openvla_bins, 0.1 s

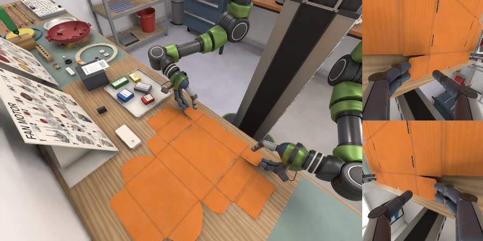R 37 -64 724, 41 81 41, -58 -12 80, 43, tips 0 -29 146, 12 31 147, -12 31 147. L 274 123 588, -42 16 89, -58 -80 -13, 43, tips 0 28 145, 12 -31 148, -12 -31 148. Base. Camera 1391, 1 -59 -80

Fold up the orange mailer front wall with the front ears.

132 128 122 128 128 128 58 128 128 128 128 128 128 128 128 128 125 122 125 128 128 128 57 128 128 128 128 128 128 128 129 128 128 128 128
